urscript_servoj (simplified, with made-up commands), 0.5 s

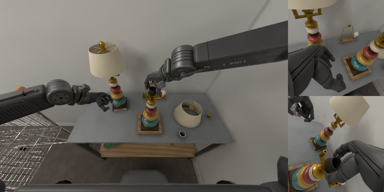R joints 133 35 -124 123 -93 39 -130, 453 -39 340, 0 0 -100, 76 65 0, 47, tips 12 10 104, 20 69 106, 5 69 105, -8 33 55, -18 33 50. L joints 95 78 -101 131 88 -45 71, 411 162 272, -25 -64 -72, -95 3 31, 23, tips 13 -15 91, 14 -64 91, 5 -37 63, -8 -33 55, -18 -33 50. Torso joints 728. Base. Head 0 48. Camera 132 1 656, 67 0 -74, 0 -100 0
right: servoj([2.3160, 0.6054, -2.1668, 2.1440, -1.6275, 0.6818, -2.2644])
right: rq_move(107)
right: set_thumb([0.012, 0.010, 0.104])
right: set_index([0.020, 0.069, 0.106])
right: set_middle([0.005, 0.069, 0.105])
right: set_ring([-0.008, 0.033, 0.055])
right: set_little([-0.018, 0.033, 0.050])
left: servoj([1.6556, 1.3553, -1.7550, 2.2947, 1.5347, -0.7798, 1.2429])
left: rq_move(181)
left: set_thumb([0.013, -0.015, 0.091])
left: set_index([0.014, -0.064, 0.091])
left: set_middle([0.005, -0.037, 0.063])
left: set_ring([-0.008, -0.033, 0.055])
left: set_little([-0.018, -0.033, 0.050])
set_torso([0.728])
set_base([0.000, 0.000, 0.0000])
set_head([0.0009, 0.8361])

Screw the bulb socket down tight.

right: servoj([2.2707, 0.6260, -2.1820, 2.1314, -1.5947, 0.6126, -2.4366])
right: rq_move(106)
right: set_little([-0.017, 0.033, 0.050])
left: servoj([1.6539, 1.3557, -1.7563, 2.2950, 1.5325, -0.7779, 1.2429])
left: rq_move(180)
left: set_little([-0.018, -0.033, 0.049])
set_torso([0.729])
set_base([0.000, 0.000, -0.0005])
